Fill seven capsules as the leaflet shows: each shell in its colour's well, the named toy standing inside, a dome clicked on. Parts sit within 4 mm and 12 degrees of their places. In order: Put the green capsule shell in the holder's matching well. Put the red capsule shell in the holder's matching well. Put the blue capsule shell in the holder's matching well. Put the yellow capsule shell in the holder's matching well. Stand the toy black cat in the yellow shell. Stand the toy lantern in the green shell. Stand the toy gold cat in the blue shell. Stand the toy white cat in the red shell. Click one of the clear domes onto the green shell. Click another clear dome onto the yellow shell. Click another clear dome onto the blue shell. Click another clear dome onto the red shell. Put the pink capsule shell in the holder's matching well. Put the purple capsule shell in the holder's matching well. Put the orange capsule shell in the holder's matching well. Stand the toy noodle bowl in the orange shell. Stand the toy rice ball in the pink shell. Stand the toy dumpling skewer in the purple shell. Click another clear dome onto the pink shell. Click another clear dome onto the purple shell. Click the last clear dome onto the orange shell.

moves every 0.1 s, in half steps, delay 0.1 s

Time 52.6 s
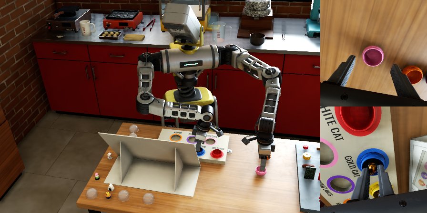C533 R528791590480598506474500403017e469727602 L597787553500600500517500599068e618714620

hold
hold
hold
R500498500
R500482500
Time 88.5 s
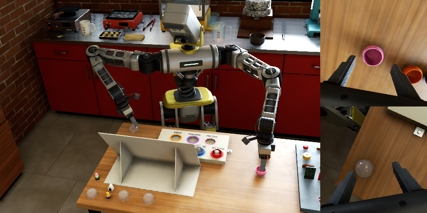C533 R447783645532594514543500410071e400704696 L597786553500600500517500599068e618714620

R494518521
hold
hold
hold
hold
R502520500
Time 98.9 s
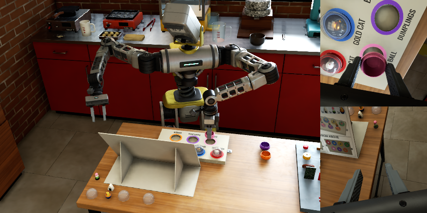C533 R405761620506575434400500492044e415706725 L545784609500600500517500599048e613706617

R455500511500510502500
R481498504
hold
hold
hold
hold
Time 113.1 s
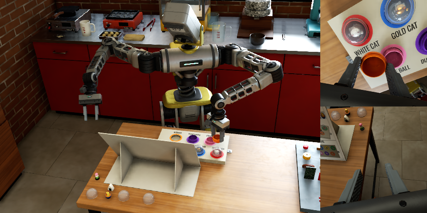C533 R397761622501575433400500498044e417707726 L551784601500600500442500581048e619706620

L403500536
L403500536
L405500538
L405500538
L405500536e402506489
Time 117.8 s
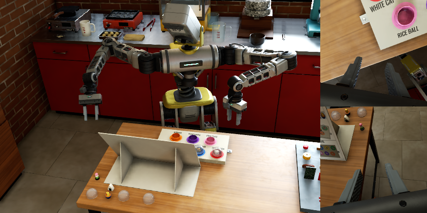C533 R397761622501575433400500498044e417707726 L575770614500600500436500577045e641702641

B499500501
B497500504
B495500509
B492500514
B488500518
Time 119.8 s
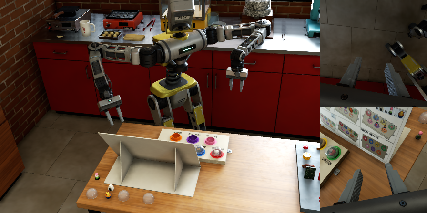C533 R433761612534575443414500449044e398707712 L592770694500600500406500534045e635702750

B451496576
B450496578
B449496580
B448496582
B447496583
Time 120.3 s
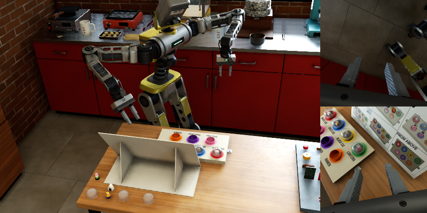C533 R454761615549575455433500426044e391707701 L582770739500600500400500505045e607702805

B446496584
B446496585
B445496586
L500500500 B445496586
B445495586
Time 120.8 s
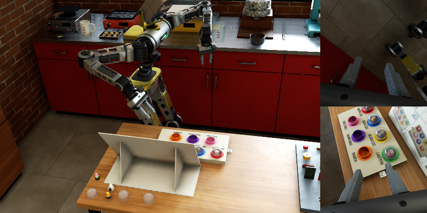C533 R475761625561575473460500408044e388707686 L557770784500600500404500473045e560702854

B445495586
B445496586
B445496586
B446496585
B447496584
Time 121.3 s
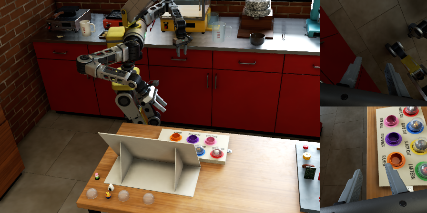C533 R492761642566575494492500400044e390707672 L518770819500600500418500443045e497702886

B447496582
B448496581
B449496579
B451497577
B452497575
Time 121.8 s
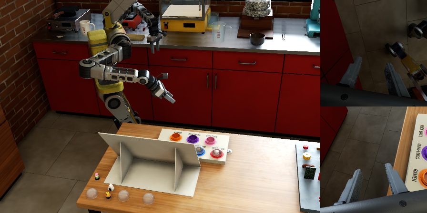C533 R502761662565575515523500403044e396707659 L472770838500600500439500420045e432702896

B454497573
B455497570
B457497567
B459498564
B461498561
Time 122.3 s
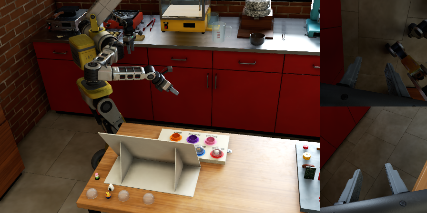C533 R506761682558575532549500413044e404707650 L429770843500600500463500407045e374702888

B463498557
R500500498 B466498553
B468499550
L502500500 B470499547
B473499543
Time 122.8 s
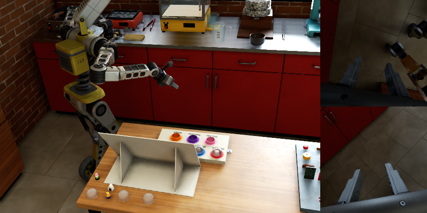C533 R504761697550575544566500425044e412707644 L395770838500600500484500401045e332702870

B476499538
B479499533
B481499529
B484500525
R500500498 L502500500500502500500 B486500521
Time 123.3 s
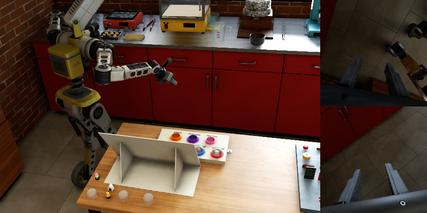C533 R502761707543575550576500435044e418707642 L374770831500600500498500400045e307702854

L502500500 B489500517
R500500498 B493500512
B496500507
hold
hold
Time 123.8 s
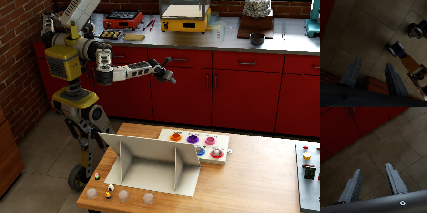C533 R501761710540575553580500440044e420707641 L366770827500600500503500400045e298702847

hold
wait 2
B500500499
B497500494
B492500486
B487500476
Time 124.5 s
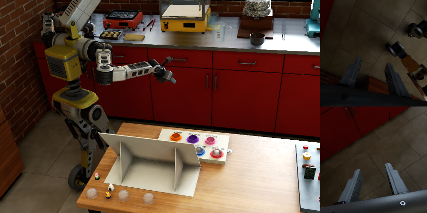C533 R500761709541575552579500439044e419707640 L366770827500600500502500400045e298702847

R499500496 B482501466
B477501457
L500500498 B472501450
B468501443
R498500498 B465502436
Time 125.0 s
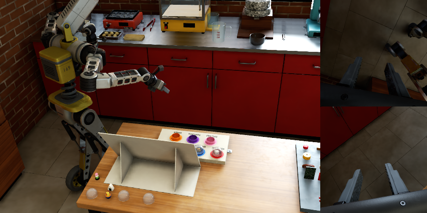C533 R487761676549575545568500427044e392707619 L373770814500600500486500401045e311702845

L500500500 B463503430
B461503426
B459503422
B457503420
B457503420
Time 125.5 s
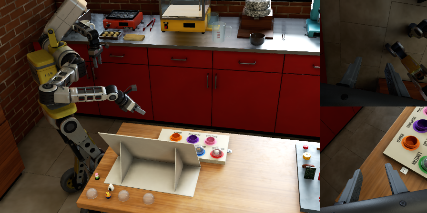C533 R456761632558575532548500413044e354707601 L380770793500600500462500407045e326702839

R498498500 B457503420
B458503421
B459503424
B461503429
R502500500 B464502433
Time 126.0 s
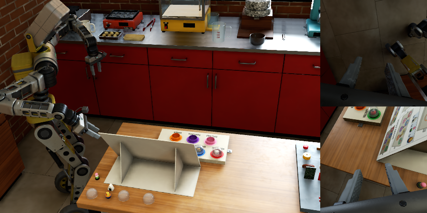C533 R405761589565575513520500402044e298707591 L381770766500600500436500423045e343702826

B468502439
L502500500 B472502446
R502500502 B475501454
B479500462
L500500500 B484500471
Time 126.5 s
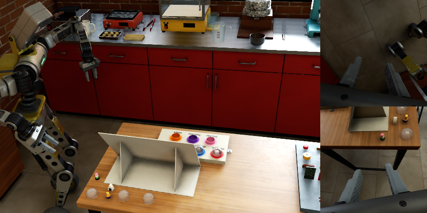C533 R361761569567575498498500400044e257707594 L377770747500600500421500439045e352702813

B490500480
R504500501 B495500490
R504500501 L502500502 B503500496
B515500496
B530500492
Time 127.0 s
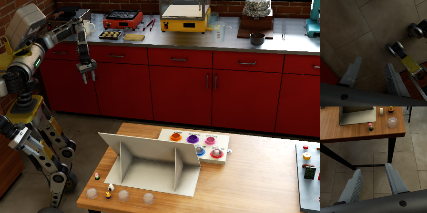C533 R347761565566574494491500400044e246707596 L375770741500600500417500444045e355702809

B543500487
B553499484
B558499482
B558499482
B555499483
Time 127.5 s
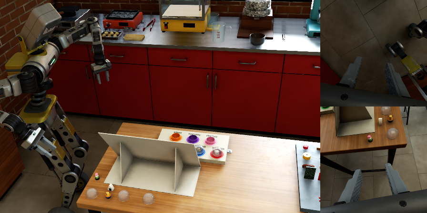C533 R365761561566575491486500401044e265707597 L401770736500600500414500448045e384702805

B548499485
L498500500 B537500489
B523500493
B509500497
hold
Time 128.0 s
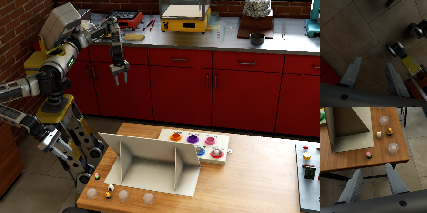C533 R382761557565575487481500402044e284707598 L427770730500600500412500453045e413702799

B500500500
B502500499
B504500499
B505500499
R500500500 B505500499
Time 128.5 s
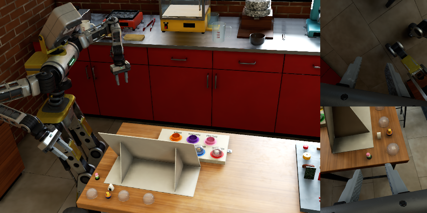C533 R382761557565575487481500402044e284707598 L427770730500600500412500453045e414702799

B506500498
B507500498
B508500498
B508500497
B508500497
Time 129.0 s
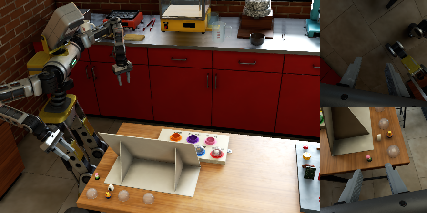C533 R384761556565575487481500402044e287707598 L430770729500600500411500454045e418702798

B509500497
B510500497
B510500497
B510500497
B510500497
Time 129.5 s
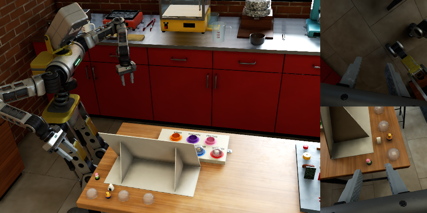C533 R388761555565575486480500402044e290707598 L436770727500600500411500455045e424702797

B511500497
B511500497
B511500497
B510500497
B510500497
